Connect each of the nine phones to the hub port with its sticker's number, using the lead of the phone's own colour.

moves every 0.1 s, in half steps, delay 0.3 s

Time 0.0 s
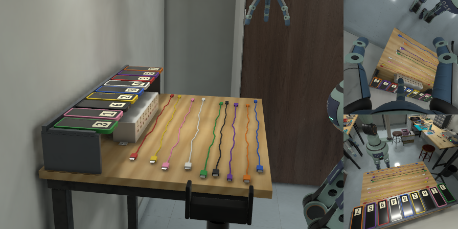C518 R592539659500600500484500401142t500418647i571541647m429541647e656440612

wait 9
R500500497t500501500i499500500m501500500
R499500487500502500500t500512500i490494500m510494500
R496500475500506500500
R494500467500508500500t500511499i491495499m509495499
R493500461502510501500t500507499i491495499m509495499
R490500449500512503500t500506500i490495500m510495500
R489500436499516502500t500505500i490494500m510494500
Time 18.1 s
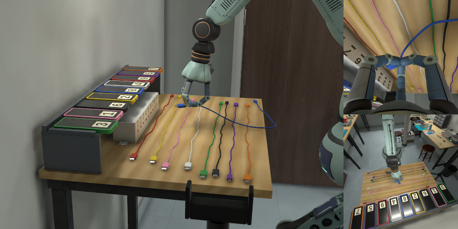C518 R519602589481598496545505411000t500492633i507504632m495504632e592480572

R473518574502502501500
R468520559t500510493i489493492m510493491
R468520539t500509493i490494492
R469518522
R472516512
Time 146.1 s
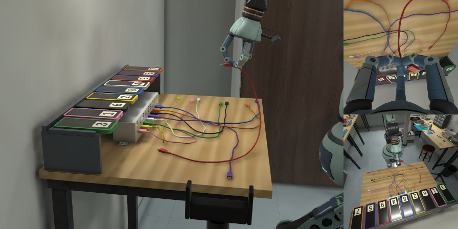C518 R551567574473596501427480435000t500494633i508505633m494503633e645463560

R455558578505522489500
R453560580505522489500
R453560577505522489500
R451560576507520490500
R446558572506518492500
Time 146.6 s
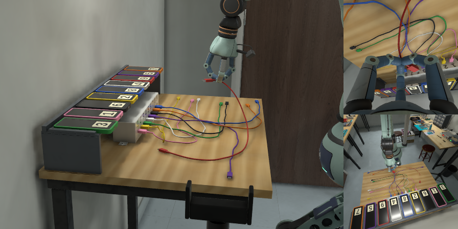C518 R541584596486599509413492452000t500494633i508505633m494503633e617468566

R440556568506516492500
R433552560505512493500
R430548551502508497500
R435542537
R442534527
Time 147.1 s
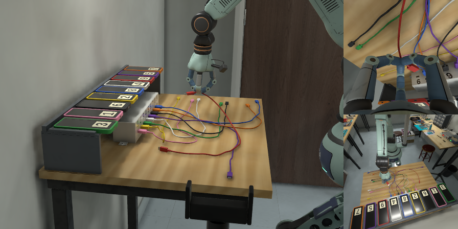C518 R527600616498599514405503468000t500494633i508504633m494503633e592481578

R452524515
R461520510t500514488i482490484m518490483
R469516505t500512490i485491487m516492486
R476512503t500509493i489494492m511494491
R487506501
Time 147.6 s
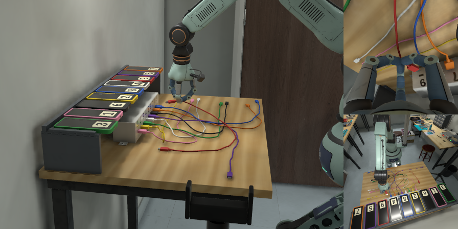C518 R511609624500599514405504470000t500494633i508504633m494503633e577496586

hold
R500500500
hold
R499500502499498502500
R495502507492496504500
R494502513485492507500
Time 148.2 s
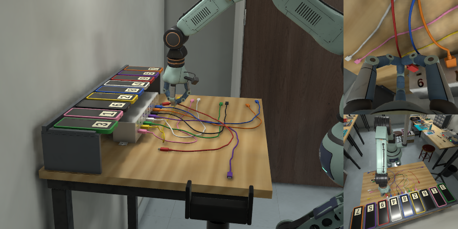C518 R507611625499599514405504470000t500494634i508505633m494503633e574500587

R492502511
R491500506496498502500
R493500500
R494500501
R494500501
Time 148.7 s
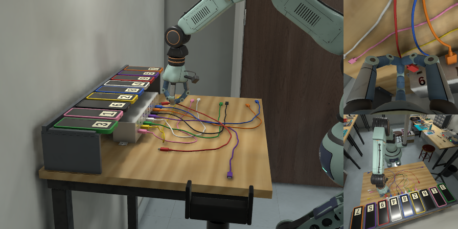C518 R506612627496600508406498466000t500494634i508505633m494503633e574502590

R493500500500502500500
R496500495497510500500
R497500490496518502500
R498500489496522502500t500510492i487493490m513493489
R496502488496522502500t500512491i485492488m515492487
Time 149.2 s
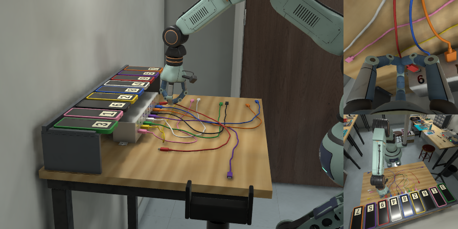C518 R504612627495600507406498467000t500494634i508504633m494503633e573503590

R496502488493524503500t500513489i483491486m516491485
R494502488493524503500t500515488i482490484m518490483
R493500490496522502500t500516486i480489481m520489480
R493500490496522502500t500517485i478488479m522488478
R495500494496514502500
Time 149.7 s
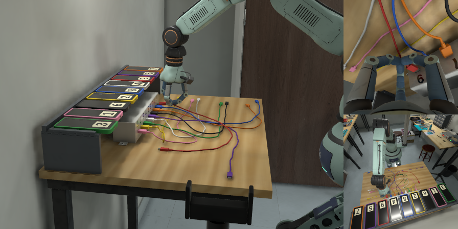C518 R504612624495600504401495486000t500494634i508504633m494502633e573503590

hold
hold
R490500500
R487500501
R484500501
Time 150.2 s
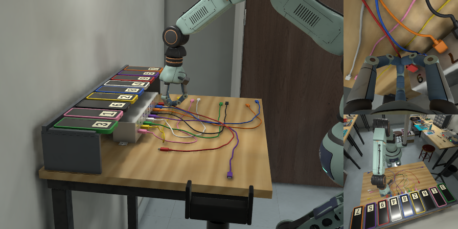C518 R503612622494600501400494501000t500494634i508504633m494502633e573502590

R483498503t500518485
R482498505
R483500503
hold
R486498502
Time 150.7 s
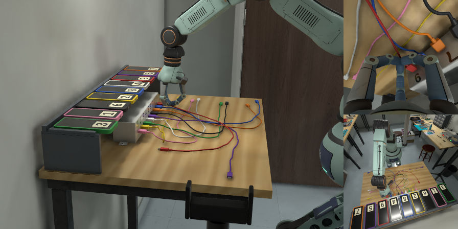C518 R502612622494600501400494501000t500493634i508503633m494502633e572504590

hold
hold
R494498501i479490479m522490478
R498498499t500513489i484493486m516494485
R500498500t500501495i496500494m503501494
R500498500t500493498i504504499m494506499
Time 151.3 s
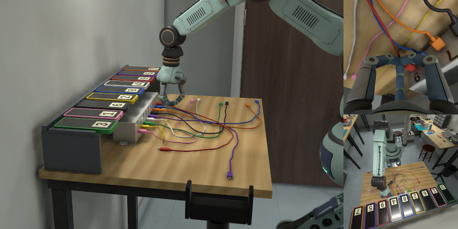C518 R501612623494600501400494501000t500492634i508502633m494501633e572505590

R500496500t500492499i505505500m492507500
R500492500t500492500i506506501m492506501
R503484500t500497501i504503501m495503501
R506478499i501501500m498501500
R508474499
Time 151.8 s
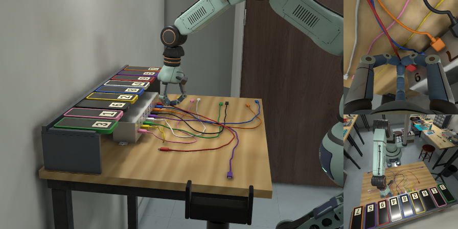C518 R501612622493600501400493501007t500487632i510505631m491505631e573503590

R512470494
R516468484501496498500
R517466473501490498500
R516468450500480500500
R514472432500472500500
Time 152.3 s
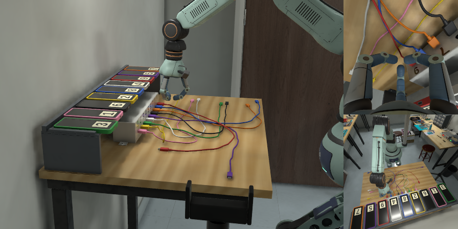C518 R503606622493600501400493501016t500484633i513508632m486508632e575499589

R509482421501466498500
R507488417501464498500
R503492419503462500500
R499494421503462500500
R497496424501464498500
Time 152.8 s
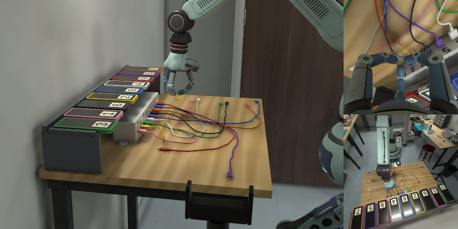C518 R507598607493600501402494480016t500484633i513508632m486508632e581490580

R496496426501464498500
R494496425501462498500
R493498424501462498500
R492500428501464498500
R492498428500462500500
